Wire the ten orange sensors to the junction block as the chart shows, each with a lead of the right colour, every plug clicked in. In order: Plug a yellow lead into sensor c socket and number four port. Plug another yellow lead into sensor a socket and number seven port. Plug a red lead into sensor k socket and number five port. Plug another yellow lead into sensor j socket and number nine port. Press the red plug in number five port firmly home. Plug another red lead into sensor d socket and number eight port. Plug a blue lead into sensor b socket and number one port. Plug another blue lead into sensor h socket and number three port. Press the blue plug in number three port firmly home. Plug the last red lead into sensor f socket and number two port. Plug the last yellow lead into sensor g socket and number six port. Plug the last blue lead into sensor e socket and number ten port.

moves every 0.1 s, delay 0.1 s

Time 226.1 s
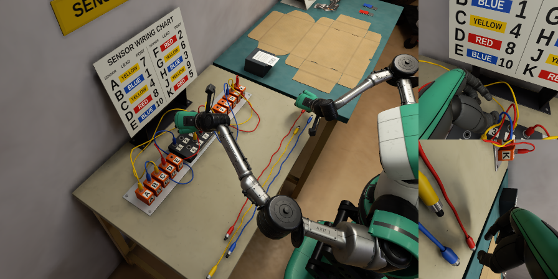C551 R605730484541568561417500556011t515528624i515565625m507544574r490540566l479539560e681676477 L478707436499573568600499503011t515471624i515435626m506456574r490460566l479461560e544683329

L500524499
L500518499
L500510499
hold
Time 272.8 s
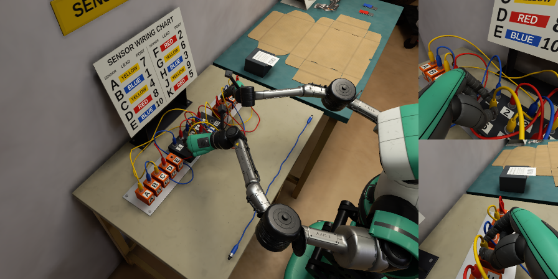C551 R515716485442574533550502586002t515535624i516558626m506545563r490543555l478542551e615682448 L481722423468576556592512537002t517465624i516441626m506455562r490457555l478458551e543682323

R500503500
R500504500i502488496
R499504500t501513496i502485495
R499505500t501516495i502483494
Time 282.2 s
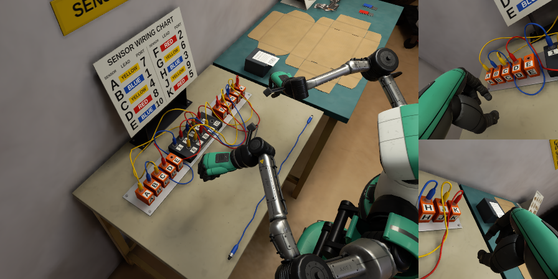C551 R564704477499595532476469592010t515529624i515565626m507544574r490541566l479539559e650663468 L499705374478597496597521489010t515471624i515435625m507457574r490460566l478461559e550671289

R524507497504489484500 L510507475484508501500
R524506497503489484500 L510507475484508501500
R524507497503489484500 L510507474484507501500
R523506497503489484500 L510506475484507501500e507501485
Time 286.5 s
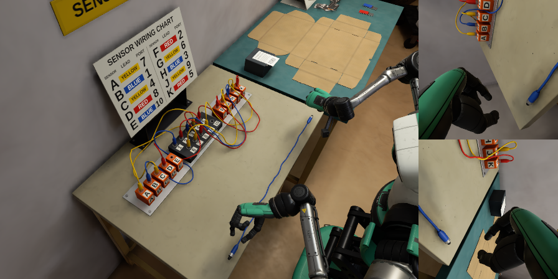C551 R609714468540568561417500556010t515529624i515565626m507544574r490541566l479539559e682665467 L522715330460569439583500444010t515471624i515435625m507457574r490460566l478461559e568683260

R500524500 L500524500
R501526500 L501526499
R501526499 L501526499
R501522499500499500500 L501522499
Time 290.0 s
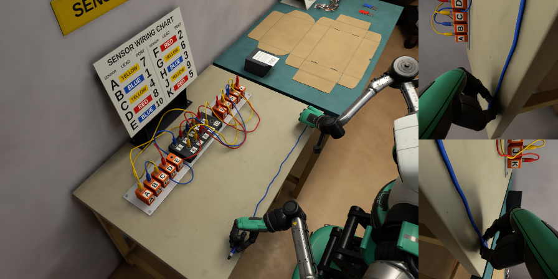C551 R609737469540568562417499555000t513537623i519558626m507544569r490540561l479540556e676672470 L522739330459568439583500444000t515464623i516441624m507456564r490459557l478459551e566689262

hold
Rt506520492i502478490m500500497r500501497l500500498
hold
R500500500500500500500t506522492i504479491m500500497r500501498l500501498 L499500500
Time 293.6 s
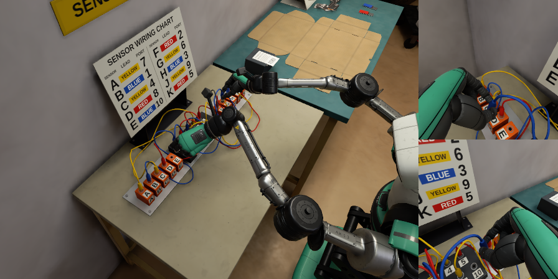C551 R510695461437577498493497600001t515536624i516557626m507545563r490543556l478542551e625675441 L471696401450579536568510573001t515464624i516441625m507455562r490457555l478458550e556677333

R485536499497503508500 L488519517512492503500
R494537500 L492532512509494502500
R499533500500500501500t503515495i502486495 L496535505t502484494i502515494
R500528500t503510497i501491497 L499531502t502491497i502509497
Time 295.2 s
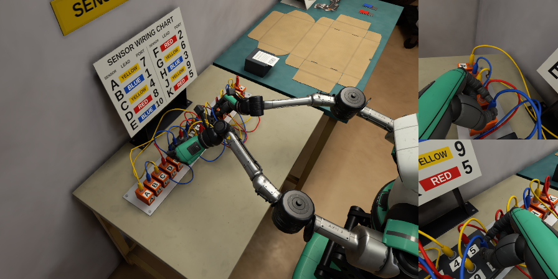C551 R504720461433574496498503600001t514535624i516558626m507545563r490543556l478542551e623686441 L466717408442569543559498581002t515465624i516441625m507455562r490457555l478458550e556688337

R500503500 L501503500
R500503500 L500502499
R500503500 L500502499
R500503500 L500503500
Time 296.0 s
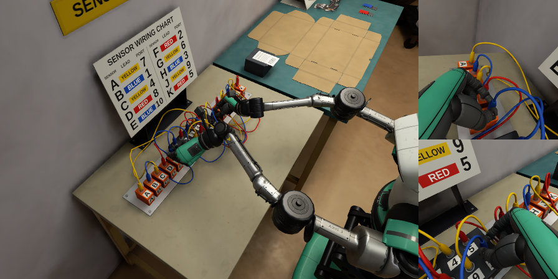C551 R504722461432574496498503600001t515535624i517558625m507545563r490543556l478542551e622687441 L466718408442569544559499581002t516464624i516441625m507455562r490457555l478458550e556689337

R499506500500500499500t502519493i503481493 L499506501t501485495i503515495
R499506500t502521492i503479491 L498506501t501483494i503516494
Rt502522492i502478491 Lt501482493i503519492
L499504502
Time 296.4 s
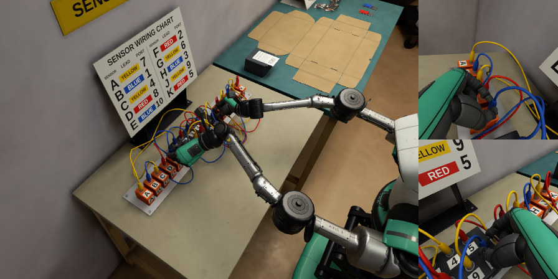C551 R504723461433574496498503600001t515535624i516557625m507545563r490543556l478542551e622687441 L466719408442569544559499581001t517464623i517441625m507455562r490457555l478458550e556689337

hold
R498505500
hold
hold
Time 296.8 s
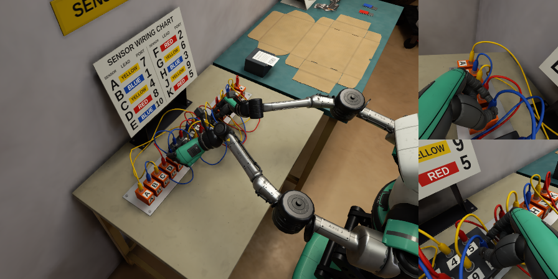C551 R504723461433574496498503600001t515535624i516557626m507545563r490543556l478542551e622687440 L466719408442569543559499581001t516464623i516441625m507455562r490457555l478458550e556689337

hold
R499505500t503526489i505475488 L500505502t501478491i504522490m500500501
R500506500t503530486i506471485 Lt501474488i505526487
Rt503531486i506470485 L500506502t501473488i505527487
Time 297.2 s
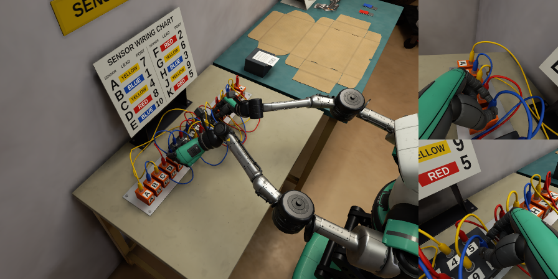C551 R504723461433574496498503600001t515535624i516557626m507545563r490543556l478542551e622687440 L466719408442569544559499581001t516464623i516441625m507455562r490457555l478458550e556689337

R499507500 L500507502
R498508500i506470484 L500508502
R498509500 L499509502
R498510500 L498510502
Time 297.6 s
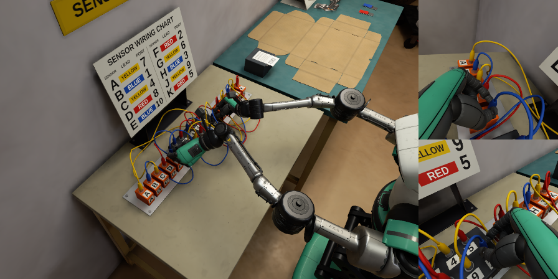C551 R504723461432573496498503600000t515535624i516557625m507545563r490543556l478542551e622687441 L466720408442569544559499581000t516464624i516442625m507455563r490457555l478458550e556690337

R498511500 L498511502
R497512501 L498511502
R497513501 L498512502
R497513500 L497513502
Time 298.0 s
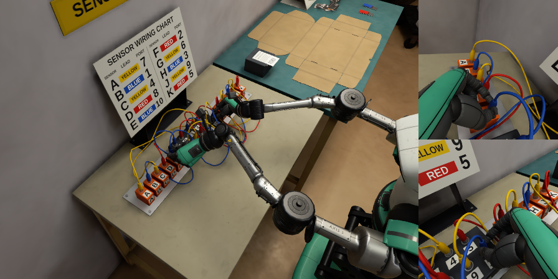C551 R505723461432573497498503600000t516535624i516556625m507545563r490543556l478542551e622688441 L466720408441568544559499581000t516464623i516442625m507455563r490457555l478458550e556690337

R497514500 L497514503
R496514500 L497515503
R497512500 L498512503
R497514500 L497513503
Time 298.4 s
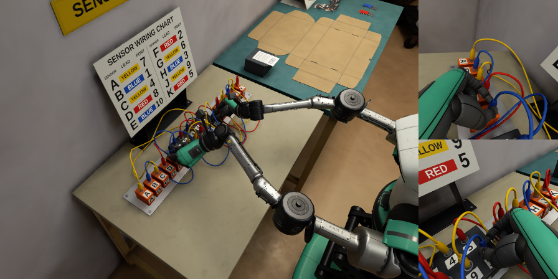C551 R505725461432573497498503600000t516535624i516556625m507545563r490543556l478542551e622688441 L466721408441568544559499581000t517463623i517442625m507455563r490457555l478458550e556690337

L497514503
R496514500
hold
R497509500 L497509502t502474488
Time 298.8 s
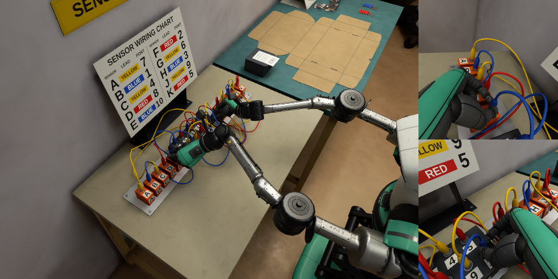C551 R505725461432573497498503600000t516535624i516556625m507545563r490543556l478542551e622688441 L466721408441568544559499581000t517463623i517442625m507455563r490457555l478458550e556691337

R497504500 L497504502
R497501500 L497500502
R497498499 L497498501
L498498501
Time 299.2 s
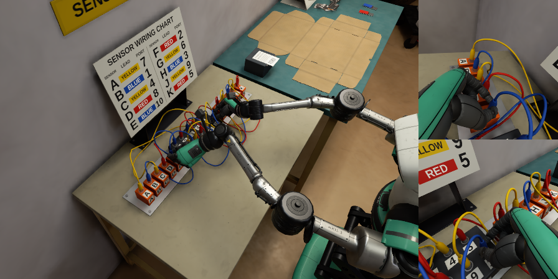C551 R504724461433574496498503600000t515535624i516556625m507545563r490543556l478542551e622688441 L466721408442569543559499581000t516463623i516442625m507455563r490457555l478458550e556690337

hold
R499499500
hold
Ri506471485 Lt503479492i504521491
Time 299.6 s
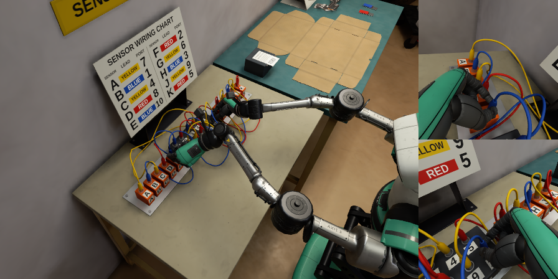C551 R504724461433574496498503600000t514535624i516557625m507545563r490543556l478542551e622687441 L466721408442569543559499581000t516463623i516442625m507455563r490457555l478458550e556690337

R501500500t503523491i504479490m500500502r500499502l500499501 L500500500t501493498i501507498
R501501500t502507497i501495497m500500504r500498506l501498505 L500501499t500501500i500499500
Rt501495500i499506500m500497508r500498509 Lt500501500i500499500
Rt501493500i499508500m499499509 Lt500501500i500499500
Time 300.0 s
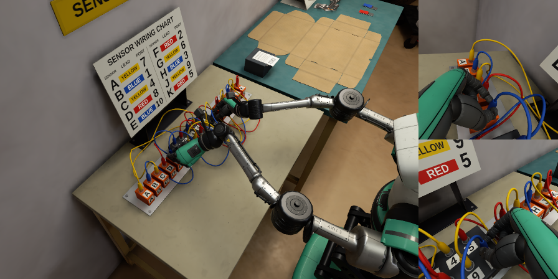C551 R504724461433574496498503600002t514534624i516559625m507544567r490541561l478540555e622687441 L466720408442569544559498581003t516466624i516440625m507455563r490457555l478458550e556690337

Rt501493500i499507500r500500504l500500502 L500500500t500501500i500498500
R502499501t500496500i499506500r500500502 L501499499t500502500i500497500
R508492501t500499500m500500502l500500502 L506493496t501502499
R514483501t500501500m500500501 L512485491t500503500i500499500m500501502r500501501l500501501
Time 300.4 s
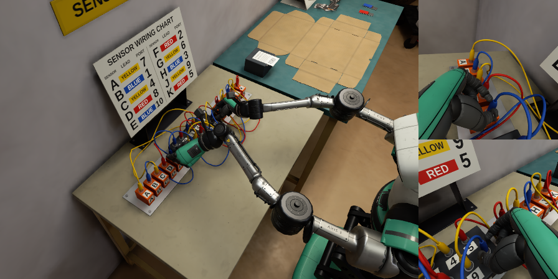C551 R505723461433574496498503600012t515528624i515566625m506544574r490540566l478540557e623686442 L466720407442569543559498581007t516468624i516437625m507455563r490457555l478458550e555689335

R520470501 L518474488m500499504r500501502l501503503e493483476
R523460501l500500501e519474516 L520466485t499502501i499499500m500500505r500500505l500501504
R521450501500500499500i500500501e517472510 L518458485r500501504l501502504
R520447500 L516454484498502499500m499503505r500501507l501501505
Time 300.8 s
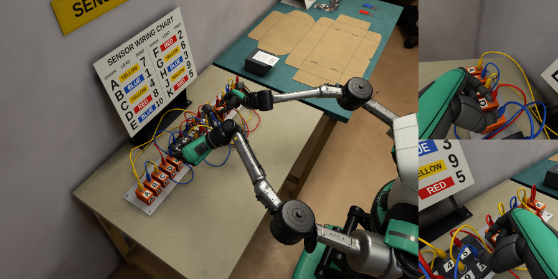C551 R513708462433574497498503600011t515529624i515567625m506544575r490540566l478540559e630677448 L473707402442569544559499581010t515470624i515436625m507455568r490458560l478460555e553682325

R528453500501497497500i500498500l501499501 L518460476496506499500t500501500m499501505
R540464501502494496500 L521471465494509498500m500500505r500501504l500499503
R550476502503492494500 L523481456493512498500m500500502r500500502l500500502
R555485502504491494500i500499500 L524487452492514499500m500500502r500500501e501496437
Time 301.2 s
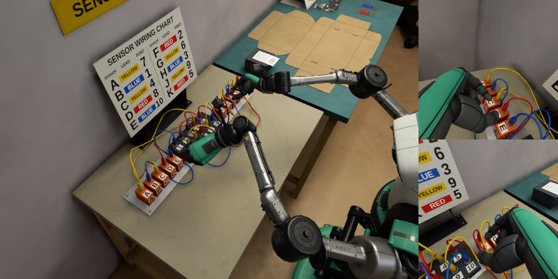C551 R528693462437577494492501600010t515529624i515566626m506544574r490540566l479539560e643670456 L482694389448573545568503574010t515471624i515436625m507457573r490460566l478461559e552677308

R557490502504491493500 L524491451491514499500e506499437
R558492502504490493500 L524492451490514498500
R558490502503490492500 L524490451491515498500
R558493502503490492500 L524492451491515498500
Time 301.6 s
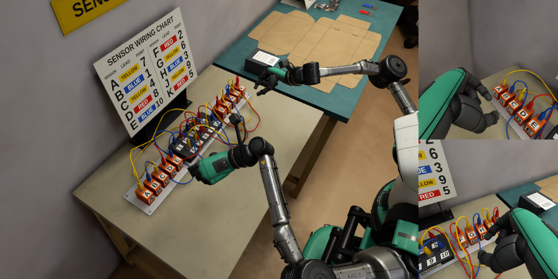C551 R551689463445583491479496598010t515529624i515565626m506544574r490540566l479539560e664668466 L492690370458579545581510558010t515471624i515436625m506457574r490460566l478461560e556678283

R557491501504490492500 L524491452491514498500
R556492501504491493500 L523492454491514498500
R553492502503491493500 L521492458492513498500
R548492502503492494500 L519493462492512498500
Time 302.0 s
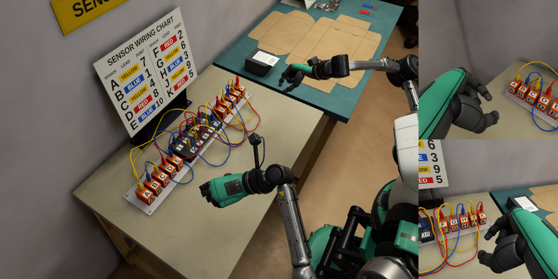C551 R574685464453588489466493594010t515529624i515565626m506544574r490540566l479539560e683671470 L502686351468585542591514540010t515471624i515436625m506457574r490460566l478461560e565683265

R540494502502493494500 L516494468493510498500
R533495501502494495500 L513495473495508498500
R525497501502495496500 L510496479496506499500
R519497501501497497500 L508497485497504499500
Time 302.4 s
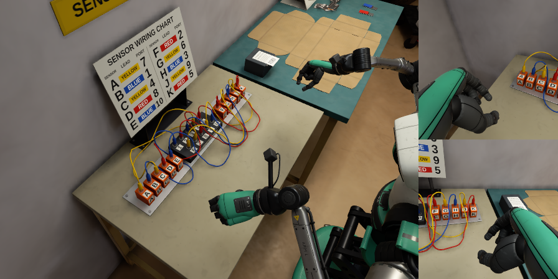C551 R588683464460591489458493590010t515529624i515565626m506544574r490540566l479539560e694675470 L508684340474588539595515528010t515471624i515436625m506457574r490460566l478461560e571686256

R510498500 L504498492
L501499497499501500500
hold
R500500500
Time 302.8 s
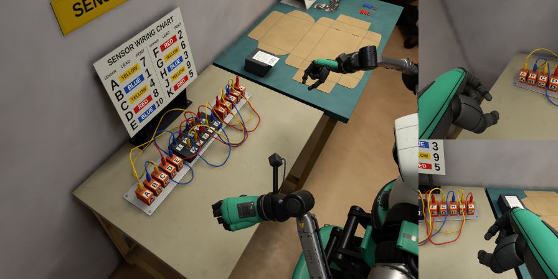C551 R591683464461591488457493590010t515529624i515565626m506544574r490540566l479539560e696676470 L509684338475589538595515525010t515471624i515436625m506457574r490460566l478461560e572687255

hold
hold
hold
hold
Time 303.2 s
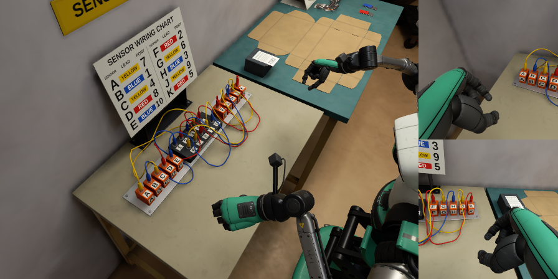C551 R591683464461591488457493590010t515529624i515565626m506544574r490540566l479539560e696676470 L509684338475589538595515525010t515471624i515436625m506457574r490460566l478461560e572687255

hold
hold
hold
hold
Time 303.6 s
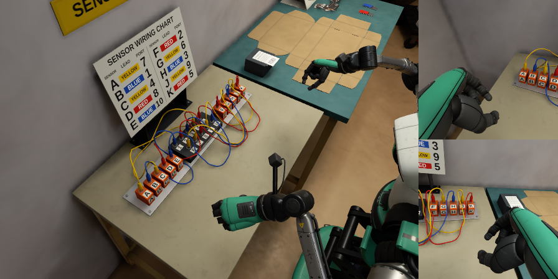C551 R591683464461591488457493590010t515529624i515565626m506544574r490540566l479539560e696676470 L509684338475589538595515525010t515471624i515436625m506457574r490460566l478461560e572687255

hold
hold
hold
hold
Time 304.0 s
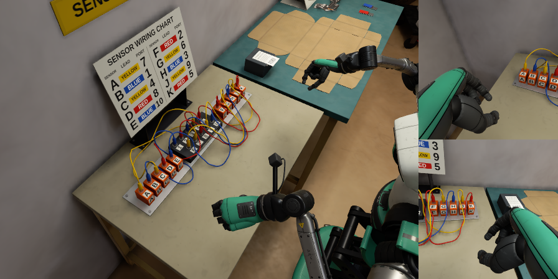C551 R591683464461591488457493590010t515529624i515565626m506544574r490540566l479539560e696676470 L509684338475589538595515525010t515471624i515436625m506457574r490460566l478461560e572687255

done
